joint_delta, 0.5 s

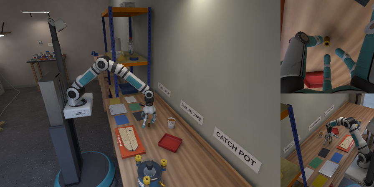R joints 20 42 87 0 51 0, 627 -210 58, 0 0 -100, 94 -35 0, 41, tips 0 -29 146, 113 -37 129, 17 23 147, -17 23 146, -113 -37 129. Torso joints 669. Base. Camera 325 -1250 780, 20 89 -40, 98 -22 -1

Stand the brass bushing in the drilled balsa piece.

R502524501500475498485t500507500i500500500m495493500r505493500l500500500 B500500500
